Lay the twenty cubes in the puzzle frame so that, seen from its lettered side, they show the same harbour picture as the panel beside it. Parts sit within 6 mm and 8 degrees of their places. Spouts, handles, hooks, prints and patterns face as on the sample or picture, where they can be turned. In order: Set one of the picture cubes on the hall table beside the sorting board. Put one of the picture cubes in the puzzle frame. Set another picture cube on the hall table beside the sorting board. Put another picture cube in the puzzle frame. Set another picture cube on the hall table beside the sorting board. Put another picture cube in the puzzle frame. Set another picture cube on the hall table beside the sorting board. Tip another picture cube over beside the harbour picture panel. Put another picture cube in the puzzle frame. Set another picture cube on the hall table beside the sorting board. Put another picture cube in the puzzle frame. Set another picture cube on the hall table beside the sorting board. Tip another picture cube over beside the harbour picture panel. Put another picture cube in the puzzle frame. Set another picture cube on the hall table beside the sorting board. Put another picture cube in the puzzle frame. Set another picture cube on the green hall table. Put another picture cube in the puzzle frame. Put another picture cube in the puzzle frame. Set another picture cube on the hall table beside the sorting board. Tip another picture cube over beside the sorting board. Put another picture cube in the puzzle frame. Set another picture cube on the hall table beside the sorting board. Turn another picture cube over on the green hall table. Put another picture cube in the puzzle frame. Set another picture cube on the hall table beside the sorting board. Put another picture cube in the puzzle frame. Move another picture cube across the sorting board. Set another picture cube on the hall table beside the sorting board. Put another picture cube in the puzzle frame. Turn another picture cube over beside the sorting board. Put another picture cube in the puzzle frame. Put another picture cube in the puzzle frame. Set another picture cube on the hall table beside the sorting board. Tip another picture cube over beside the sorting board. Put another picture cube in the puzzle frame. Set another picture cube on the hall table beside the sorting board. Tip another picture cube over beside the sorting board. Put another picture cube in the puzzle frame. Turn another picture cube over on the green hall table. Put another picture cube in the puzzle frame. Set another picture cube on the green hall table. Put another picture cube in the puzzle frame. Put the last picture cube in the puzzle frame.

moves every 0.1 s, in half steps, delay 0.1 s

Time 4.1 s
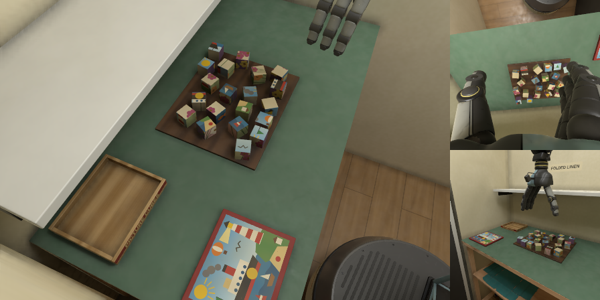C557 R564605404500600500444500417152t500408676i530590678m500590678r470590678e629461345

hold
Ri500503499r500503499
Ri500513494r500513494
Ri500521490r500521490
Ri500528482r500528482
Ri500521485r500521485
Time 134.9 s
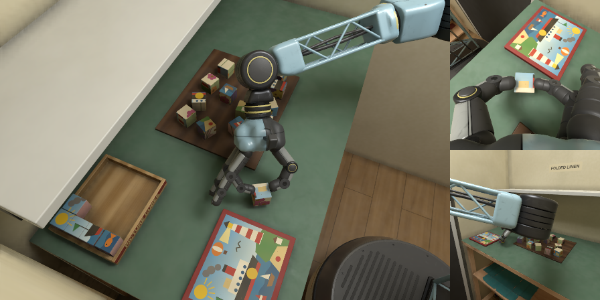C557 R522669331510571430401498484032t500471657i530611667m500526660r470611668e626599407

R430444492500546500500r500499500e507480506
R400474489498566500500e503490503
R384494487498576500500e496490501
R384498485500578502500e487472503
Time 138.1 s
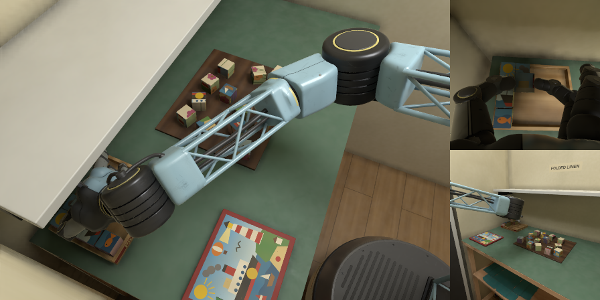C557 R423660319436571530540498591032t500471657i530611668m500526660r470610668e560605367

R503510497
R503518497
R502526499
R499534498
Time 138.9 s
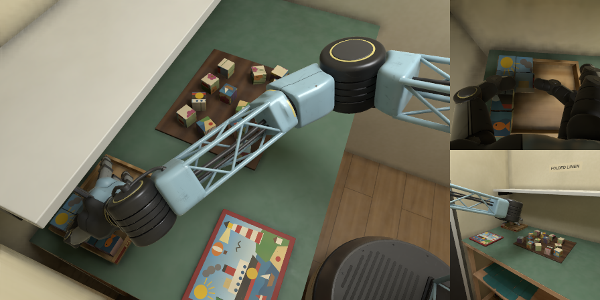C557 R423670318436571530540498591032t500471657i530611668m500526660r470610668e560609366

R490508500
hold
hold
hold
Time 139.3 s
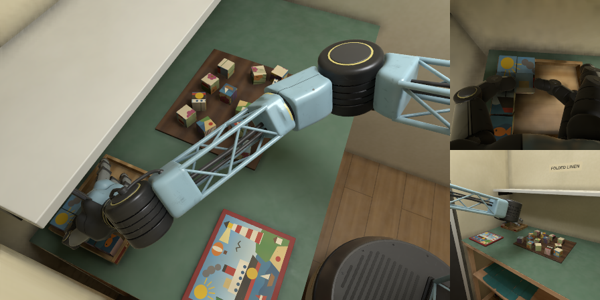C557 R422671318436571530540498592032t500471657i530611668m500527660r470610668e560610364

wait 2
Rm500499500
Rt500501500m500499500
Rt500499500m500501500
R500498500e500508498
R500486500t500498500m500502500
R505468505t500497500i500503498m500503500r500503498
R527454525t500497500i500507495m500503500r500508495
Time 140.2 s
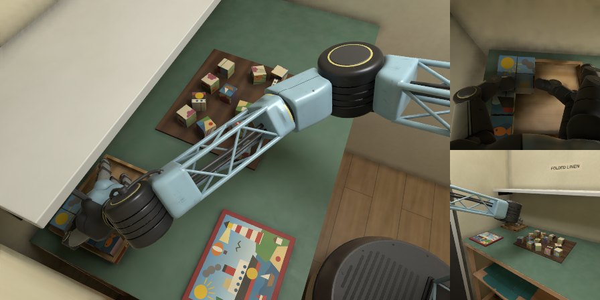C557 R422671318436571530540498591033t500471657i530611668m500528660r470610668e560611364

R555456548t500497501i500510492r500510493
R582470570i500510492r500510493e575500575
R596486582i500508494r500507494
R605498586i500505496r500505496
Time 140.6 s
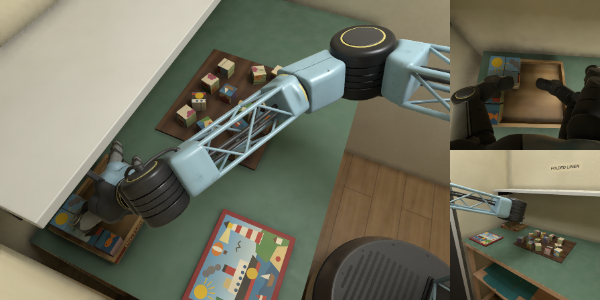C557 R428663324436571530540498591039t500468657i530618663m500530660r470617663e568608374

R603498588i500502498r500503497
R596498582e600480573
R589498576499498498500i500502498
R587498576499492494500i500505496
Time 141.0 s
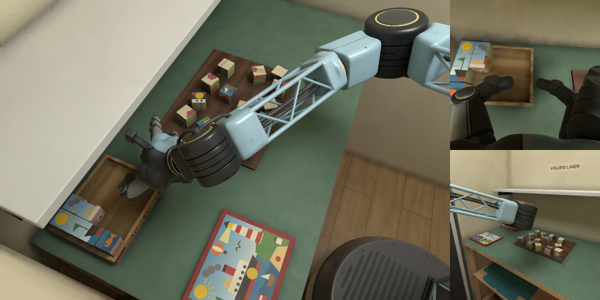C557 R451662343436570530540498592040t500467658i530622660m500530660r470624657e589607390

R594498581496484489500
R599496587495472485500i500503497
R602496589494462480500e635426562
R597494588495456476500e620412550
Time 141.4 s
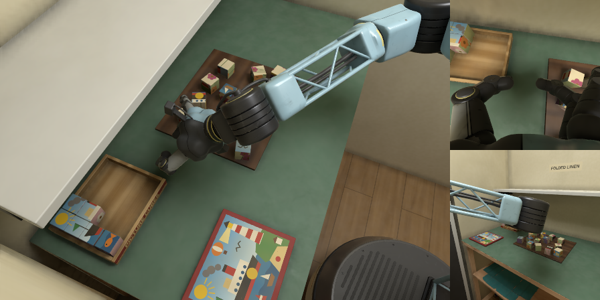C557 R469661358437574522530497595040t500467658i530625657m500530660r470624657e611600403

R589494578497454477500
R578494571499454477500
R573496566500456475500e558416517
R567494565502456476500e545432510
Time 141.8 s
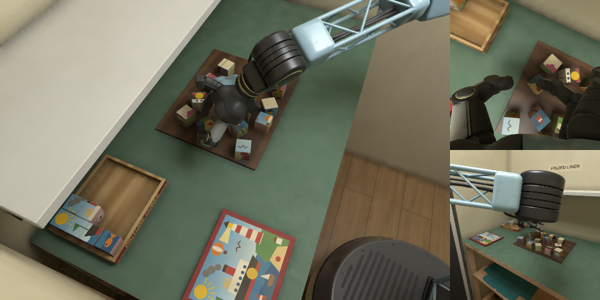C557 R487661373445583503500496600040t500467658i530625657m500530660r470624657e632583411

R566496561503456476500
R569496563505454477500
R573498566508452475500
R576496569510448476500
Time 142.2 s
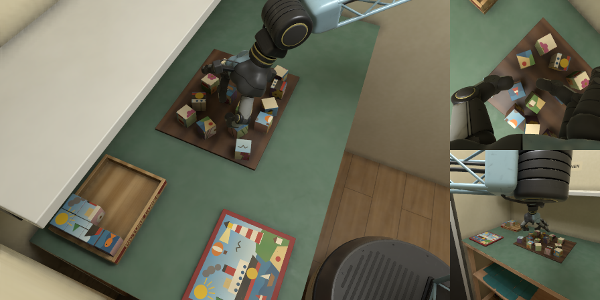C557 R501660386459591491469496595040t500467658i530625657m500531660r470624657e640571413

R585494575514444475500e516460500
R594494581520438474500e516466500
R599496585525436473500e519460498
R599498585526436475500e525458498
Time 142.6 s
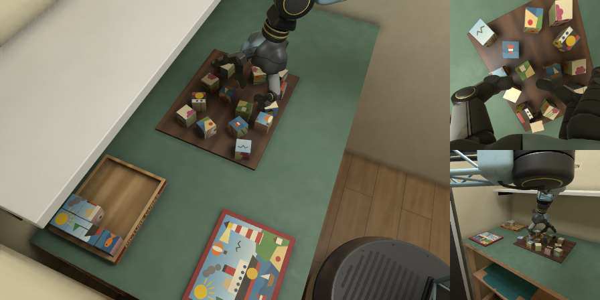C557 R519660400479597488435495576040t500467658i530625657m500531660r470624657e645563413

R591514577525442479500e525472498
R577528565522450485500e527480498
R546544539514470491500e510504500
R517544516
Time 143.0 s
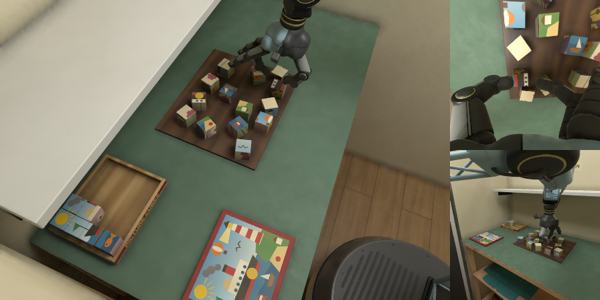C557 R537662416494600499410495543040t500467658i530625657m500531660r470624657e651557413

R500530502
hold
hold
hold
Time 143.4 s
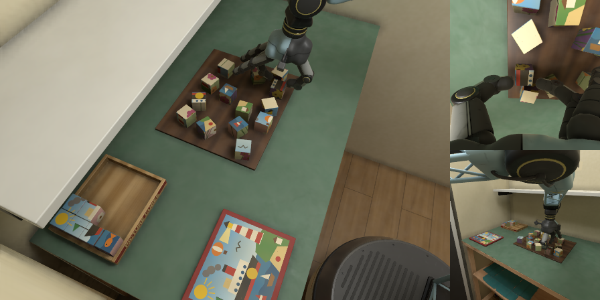C557 R539668418496600501408496538040t500467658i530625657m500531660r470624657e651559413

hold
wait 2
R499510498500498500500
R497520495
R499524498500498500500
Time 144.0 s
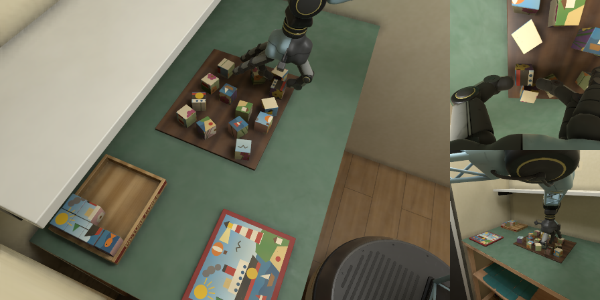C557 R539669418496600501408496538040t500467658i530625657m500531660r470624657e651559413

R500520500t500503500m500498500
R502514500t500506500m500495500e502510500
R500508500e502508500
Rm500495500e502508500
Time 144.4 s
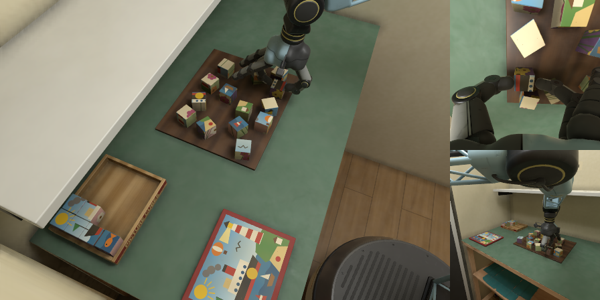C557 R539673418496600501407496537037t500469658i530625657m500529660r470624657e650562413

R500500500t500499500i500499501m500499500r500500501
Rt500500499i500495505m500497499r500496504
R500500498i500493506r500494505
R500498498t500502499i500493506m500497499r500493506
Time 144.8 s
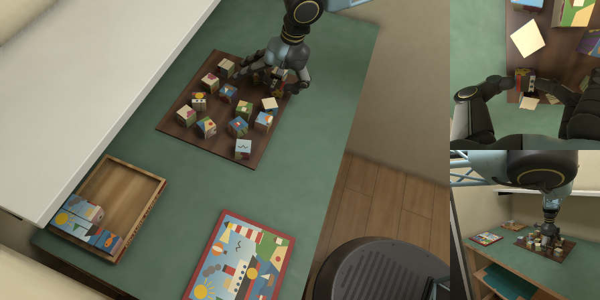C557 R539673418496600502407495537034t500470658i530624658m500527660r470624657e650562413

R500496500i500495504r500493505
R500496500i500495504r500493505
R500492500r500494504
R500478500m500497499r500495503
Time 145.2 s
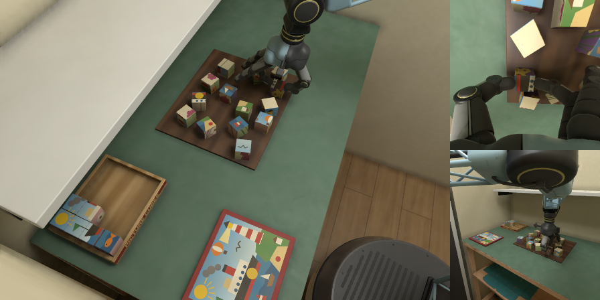C557 R539672418496600501407496537032t500471658i530617664m500526660r470615664e650562413

R499462498500498500500
R494438482502490500500e505464497
R487426460500478500500t500502499e501460496
R473444422500456500500e484470496
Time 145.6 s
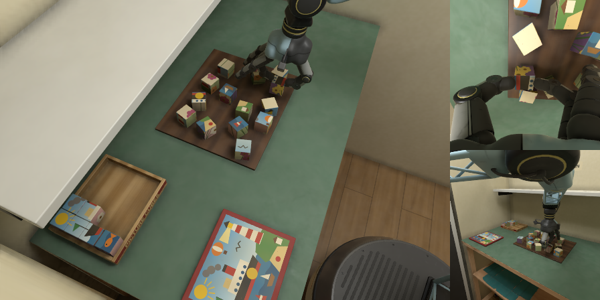C557 R538666417496600502406495535032t500471658i530614666m500526660r470610667e651557413

R462476391500436498500e457490498
R454500370500426498500e443504499
R452504370500424498500e437502498
R455506368498424500500e431510496
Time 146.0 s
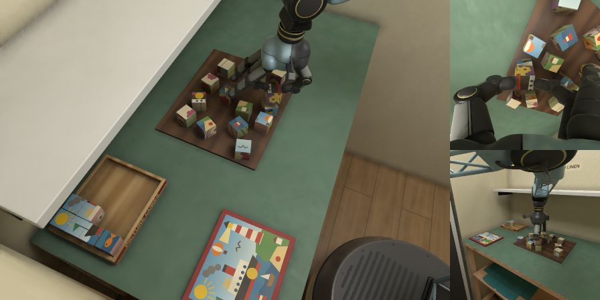C557 R532658397495600501400496497032t500471658i530614666m500526660r470610667e644554412

R455504368498424500500e424508493
R455502368498424500500e418508489
R455504368500426500500e413512486
R455502368500426500500e409516483
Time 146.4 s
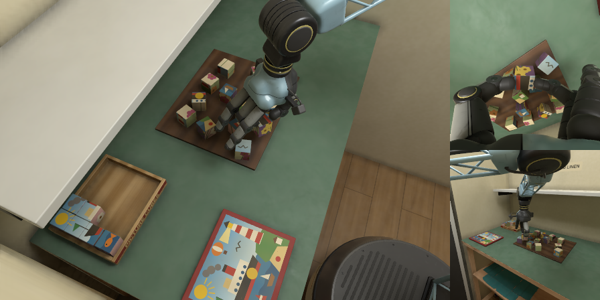C557 R523659371496600498416496446032t500471658i530614666m500526660r470610667e629555411

R457508375500428500500e408514479
R464534397498440500500e419528479
R474562424498458500500e436544483
R486570462498478500500e460548489
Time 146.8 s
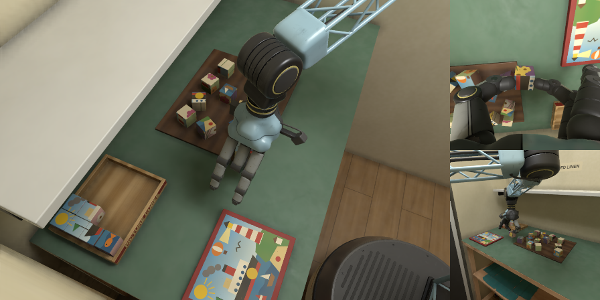C557 R515662346498600497451496413032t500471658i530614666m500526660r470610667e611558406

R495560487e482536496
R500538500500500502500e496522499
R500518502e500514500
Re502510500
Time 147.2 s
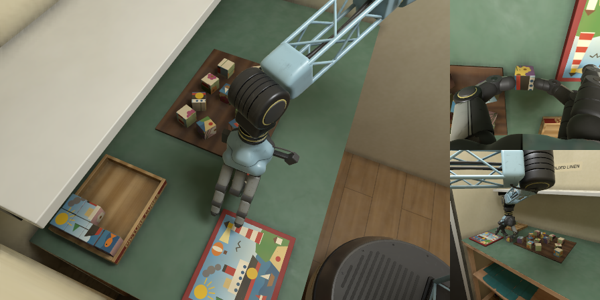C557 R513674341499600496460496408032t500471658i530614666m500526660r470610667e605566405

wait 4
Rt500501500m500499500
Rt500499500m500501500
R500498500
R500486500t500498500m500502500
